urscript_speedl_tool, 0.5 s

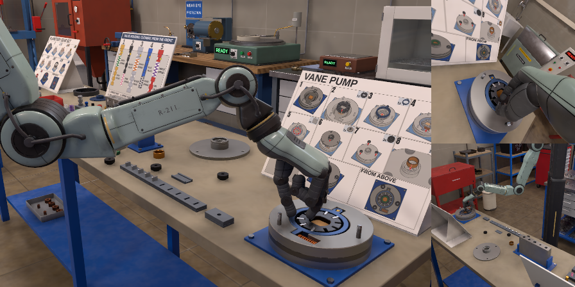R 160 363 711, 1 100 0, 96 -1 -29, 6, tips 19 39 149, 21 75 150, 8 54 76, -13 51 68. Base. Camera 430, 0 31 95, 100 0 0

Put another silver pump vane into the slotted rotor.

speedl(in_tool([0.008, -0.020, -0.036, 0.00, 0.00, -0.05]), a=5)
rq_move(229)
set_thumb([0.000, 0.001, -0.001])
set_index([0.000, -0.003, 0.000])
set_middle([0.000, 0.001, 0.015])
set_ring([0.000, -0.005, 0.019])
set_base([0.000, 0.000, 0.000])
